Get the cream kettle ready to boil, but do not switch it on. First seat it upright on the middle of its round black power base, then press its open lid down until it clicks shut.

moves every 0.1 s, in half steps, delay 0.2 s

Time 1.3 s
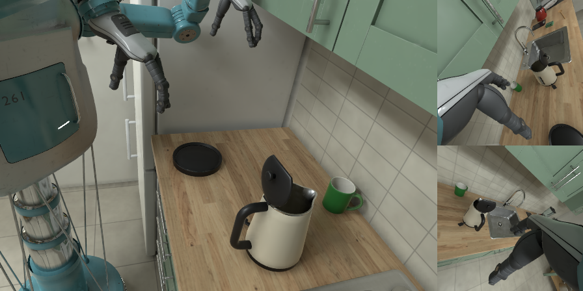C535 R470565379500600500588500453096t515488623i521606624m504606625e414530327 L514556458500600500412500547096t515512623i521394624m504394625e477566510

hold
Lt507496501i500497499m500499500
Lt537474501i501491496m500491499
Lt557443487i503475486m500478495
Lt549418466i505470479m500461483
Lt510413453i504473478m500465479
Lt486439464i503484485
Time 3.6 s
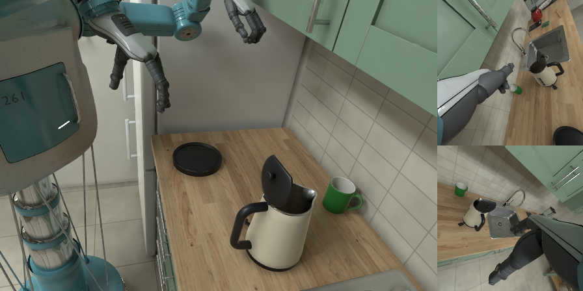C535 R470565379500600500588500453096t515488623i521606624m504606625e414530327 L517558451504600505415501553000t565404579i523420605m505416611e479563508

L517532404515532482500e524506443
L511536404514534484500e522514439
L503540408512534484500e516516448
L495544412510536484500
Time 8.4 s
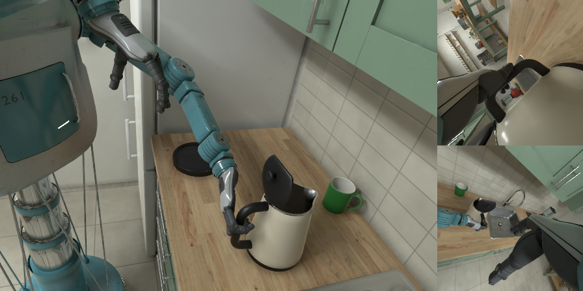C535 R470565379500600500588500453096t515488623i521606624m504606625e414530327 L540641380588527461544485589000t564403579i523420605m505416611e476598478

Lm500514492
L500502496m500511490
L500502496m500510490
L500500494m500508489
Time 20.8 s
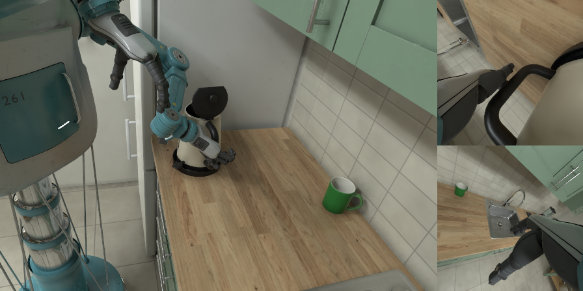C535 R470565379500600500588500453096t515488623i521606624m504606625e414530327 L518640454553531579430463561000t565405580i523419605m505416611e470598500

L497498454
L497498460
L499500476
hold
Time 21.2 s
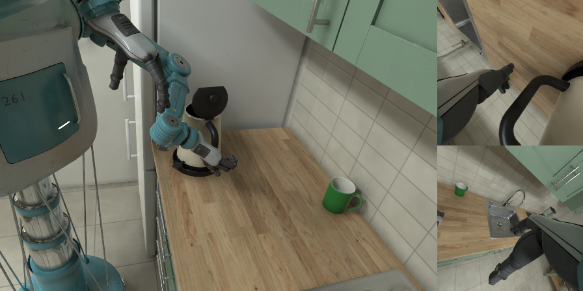C535 R470565379500600500588500453096t515488623i521606624m504606625e414530327 L518640445553531579430463561000t565405580i523419605m505416611e472600492

hold
hold
hold
hold
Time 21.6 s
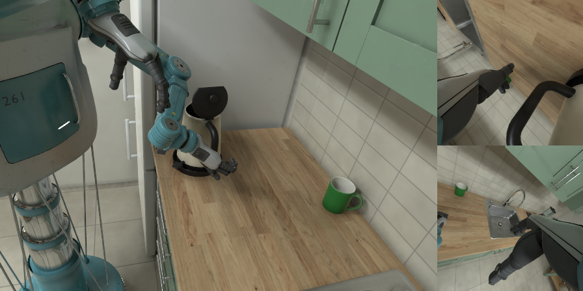C535 R470565379500600500588500453096t515488623i521606624m504606625e414530327 L518640442553531579430463562000t565405580i523419605m505416611e472601489

L502500500
hold
hold
hold
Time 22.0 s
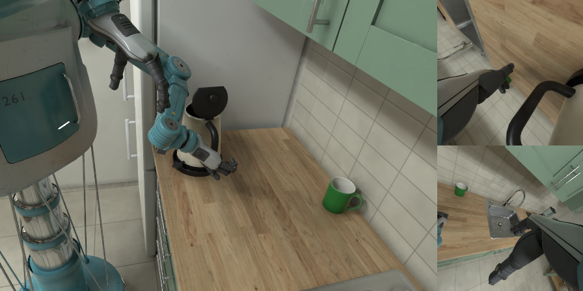C535 R470565379500600500588500453096t515488623i521606624m504606625e414530327 L518640442553531579430463562000t565405580i523419605m505416611e472601489

L504502494498500490500
L506502488497500480500
L508504484495502474500
L511506482493502468500
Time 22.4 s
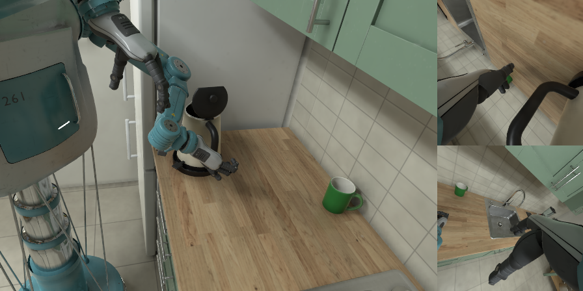C535 R470565379500600500588500453096t515488623i521606624m504606625e414530327 L519640441554530579429467562000t565405580i523419605m505416611e472601488

L513506480493502464500
L515504478493502464500
L515498476491504464500
L513494476491504462500
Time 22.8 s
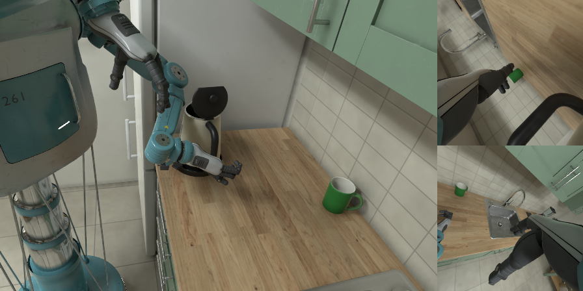C535 R470565379500600500588500453096t515488623i521606624m504606625e414530327 L522640437561520577424488563000t565405580i523419605m505416611e470604485

L511490476491502462500e497508468
L511484476491502462500
L511476476491502464500
L509470476489502464500
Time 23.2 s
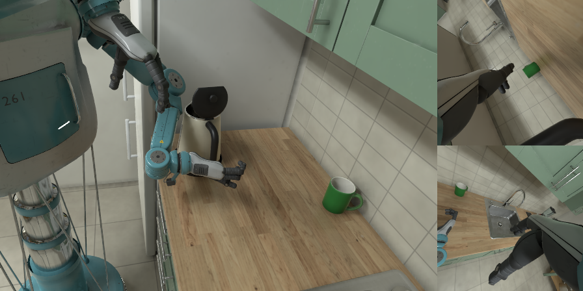C535 R470565379500600500588500453096t515488623i521606624m504606625e414530327 L525638432566507575425513565000t565405580i523419605m505416611e469607478

L505458476489502464500e491510472
L501446480487500464500e485514482
L488428494485496470500e482518497
L476414509483490475500e482518513
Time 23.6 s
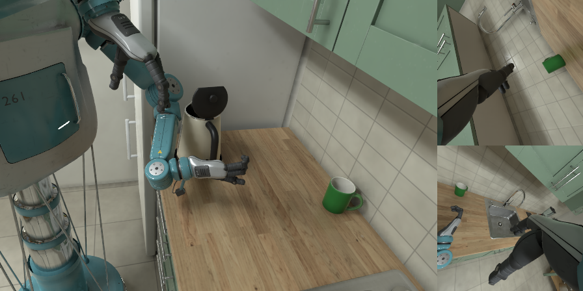C535 R470565379500600500588500453096t515488623i521606624m504606625e414530327 L526630427567495574432537564000t565405580i523419605m505416611e468609472

L463416535480484489500e477522531
L452426559480478501500e469528541
L446442576482474511500e457532543
L445456582481474517500e447536536
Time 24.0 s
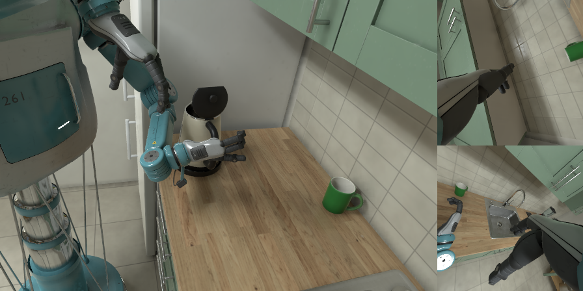C535 R470565379500600500588500453096t515488623i521606624m504606625e414530327 L520614431560497580433554551000t565405580i523419605m505416611e464613474

L449468582485474520500e441538528
L454478579487476520500e435540518
L460488573492482516500e435534518
L466496565494488510500e437528522
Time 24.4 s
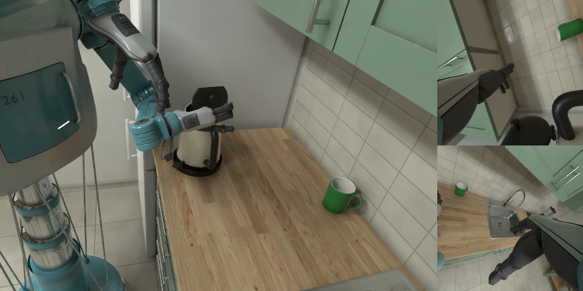C535 R470565379500600500588500453096t515488623i521606624m504606625e414530327 L509606448544515589420550531000t565405580i523419605m505416611e453620482

L474500553490494500500e445522522
L481500541486496492500e449516516
L485500534482496487500e454514511
L487500530480498487500e454512507
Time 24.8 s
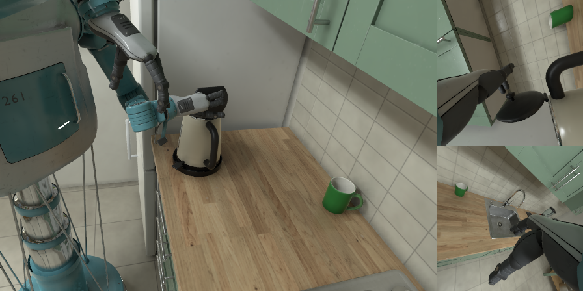C535 R470565379500600500588500453096t515488623i521606624m504606625e414530327 L502605461536524590415549521000t565405580i523419605m505416611e441626486

L487502528480498487500e454514503
L489504526480498487500e454512499
L489508524480498489500e452512495
L489508524480496489500e454508495
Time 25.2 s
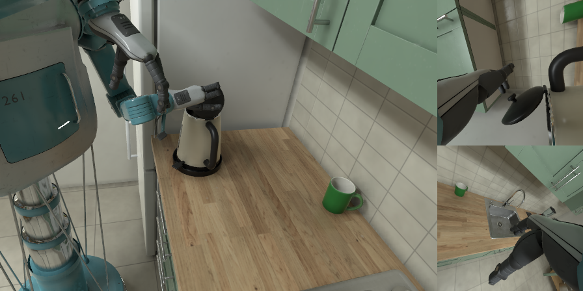C535 R470565379500600500588500453096t515488623i521606624m504606625e414530327 L499606467537533587420559512000t565405580i523419605m505416611e431629488

L489510522480496487500e464504503
L491512522480498487500
L491514522480498487500
L491516522480496489500
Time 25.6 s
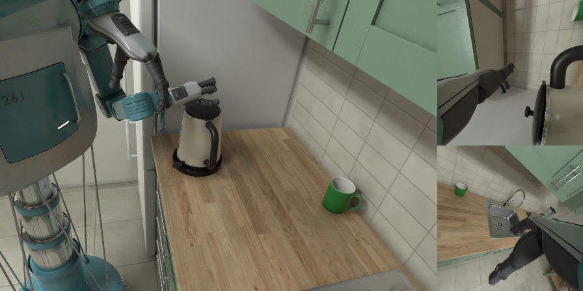C535 R470565379500600500588500453096t515488623i521606624m504606625e414530327 L497608472538542582425566501000t565405580i523419605m505416611e422631487

L491518520478496489500
L492520516478496489500
L494520516480498489500
L494520516480498489500
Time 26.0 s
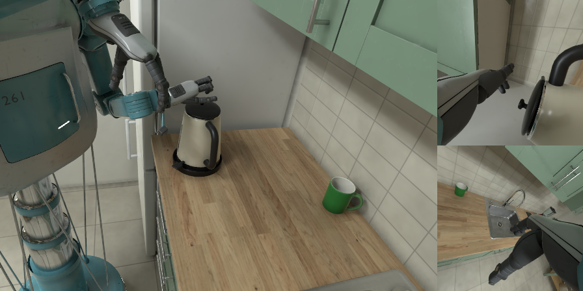C535 R470565379500600500588500453096t515488623i521606624m504606625e414530327 L495612476541551576431571489000t565405580i523419605m505416611e417630490

L496518512482496491500
L496514508484496494500
L498512506486498494500
L498514506486498494500
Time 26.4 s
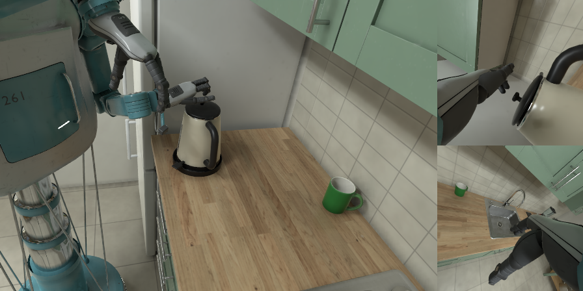C535 R470565379500600500588500453096t515488623i521606624m504606625e414530327 L494616479543558569436574477000t565405580i523419605m505416611e413630492

L498514506488498494500
L496516506490498494500
L498518504492498496500
L500518502
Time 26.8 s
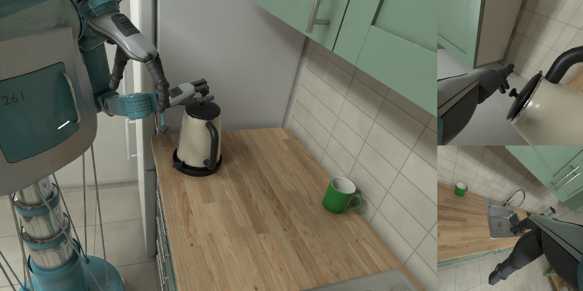C535 R470565379500600500588500453096t515488623i521606624m504606625e414530327 L494619480545562564440574470000t565405580i523419605m505416611e411630493

L500518500
L500522500
L502524500i500503501
L502526502i500505501
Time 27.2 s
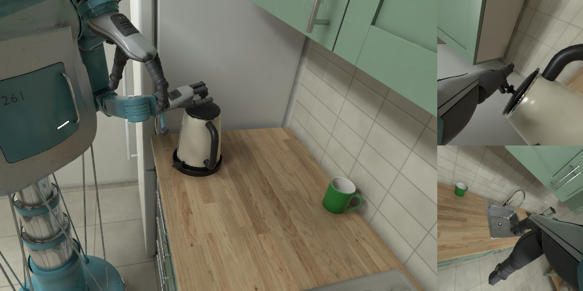C535 R469565379500600500588500453096t515488623i521606624m504606625e414530327 L493622480546563563442575467000t565405580i523416604m505416611e409630493

L504522500i501506501
Li501508501
Li501510501
Li501512501
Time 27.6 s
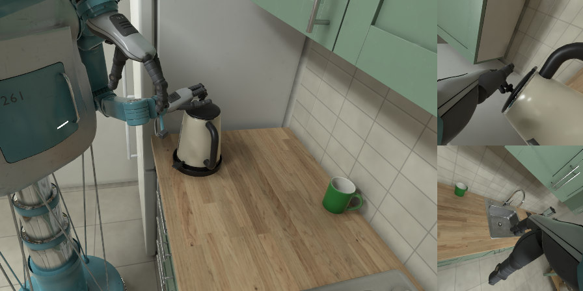C535 R469565379500600500588500453096t515488623i521606624m504606625e414530327 L493623480547562563444576467000t565405580i522413604m505416611e408630493

Li501513501
L504500502i502514501e510500504
L504468502i502515501
L492442490i501514499
L467428471i500504499
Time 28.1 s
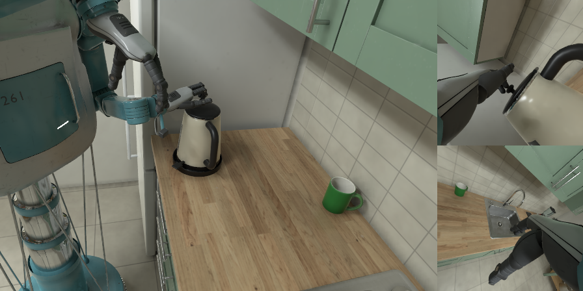C535 R469565379500600500588500453096t515488623i521606624m504606625e414530327 L493622480546562563443575467000t565405580i523419606m505416611e408630494

L449440456i499494500
L445462454i499492500
L459482467i500494500e491504472
Li500497500
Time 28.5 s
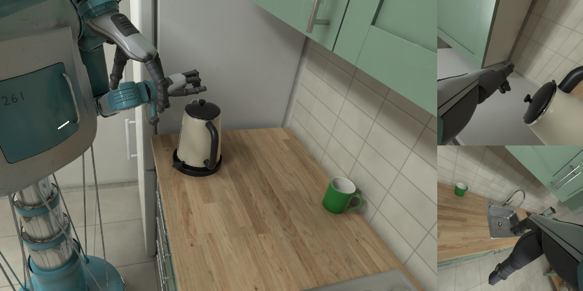C535 R470565379500600500588500453096t515488623i521606624m504606625e414530327 L486609473545563563441574467000t565405580i523424605m505416611e410631487

L496500496
L500500500
hold
hold
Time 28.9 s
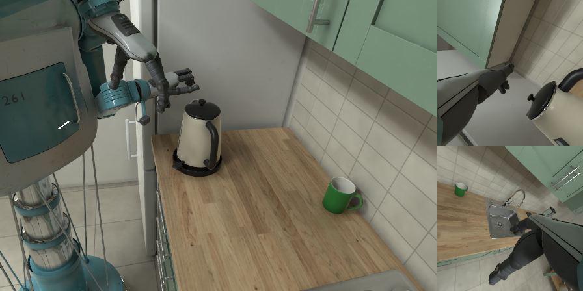C535 R470565379500600500588500453096t515488623i521606624m504606625e414530327 L482608470545563563441574467000t565405580i523420605m505416611e409632483

hold
hold
hold
hold
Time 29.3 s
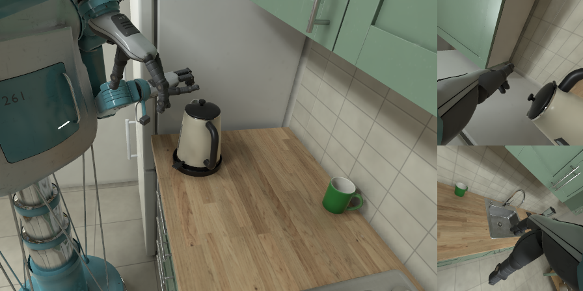C535 R470565379500600500588500453096t515488623i521606624m504606625e414530327 L482608470545563563441574467000t565405580i523420605m505416611e409632483

hold
hold
hold
hold
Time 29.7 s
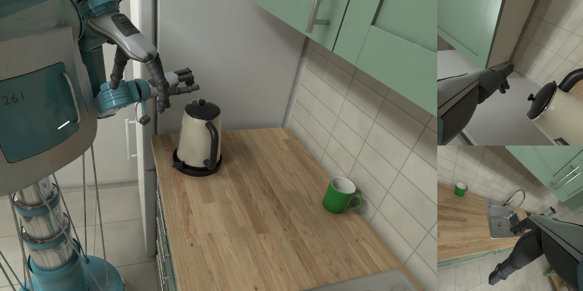C535 R470565379500600500588500453096t515488623i521606624m504606625e414530327 L482608470545563563441574467000t565405580i523420605m505416611e409632483

done
